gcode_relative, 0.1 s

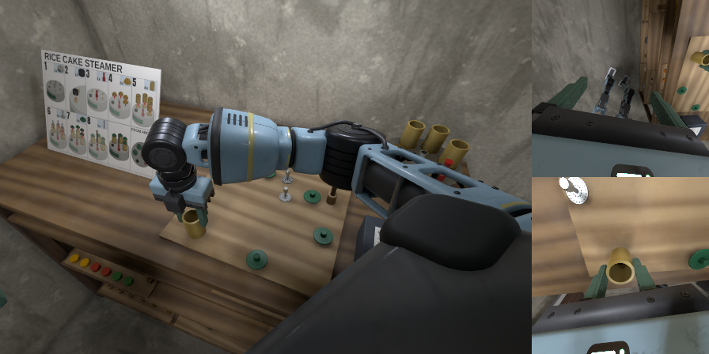R 544 -117 61, 0 0 -100, -77 -64 0, 43. L 376 163 291, 0 0 -100, 28 -96 0, 110. Base. Head -36 45. Camera 169 -48 537, 57 -42 -71, -59 -81 0

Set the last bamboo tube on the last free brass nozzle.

T1 G91 G1 X0.0 Y0.1 Z2.0 A0.0 B0.0 C0.0 S38.9
